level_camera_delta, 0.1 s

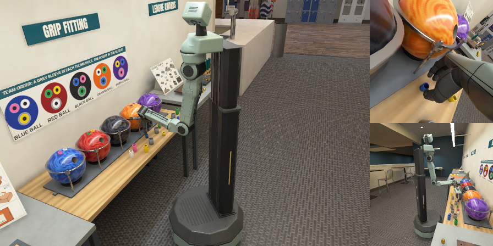R -343 1051 1831, 0 100 0, 0 0 100, 39, tips 19 27 149, 31 85 150, 9 86 150, -13 49 79. Base. Camera 1100, -2 48 88, 100 4 0

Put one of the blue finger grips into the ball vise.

R499504500500500500499t500502500i500499500m500498500r500500499 B500500500
